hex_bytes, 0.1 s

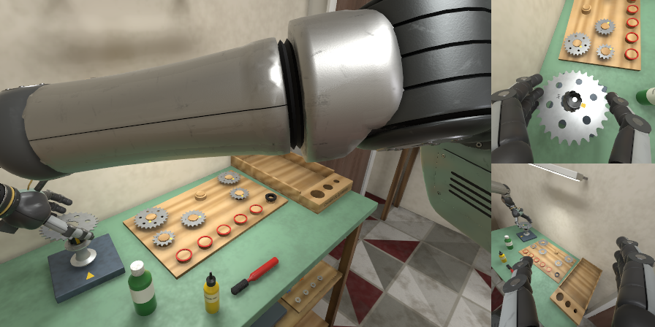R 351 66 750, -92 28 28, 19 -31 93, 126, tips 0 -75 145, 23 74 147, 0 74 147, -23 74 147. L -393 449 516, 30 77 57, 80 12 -59, 100, tips 0 63 145, 23 -55 147, 0 -55 147, -23 -65 146. Base. Camera 603, 1 49 87, 100 -2 0

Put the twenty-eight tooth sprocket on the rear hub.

8008008008008008000008008008008008008008008008008008008007EF80F82280080080053B800800800800800800800800800800800800800800800
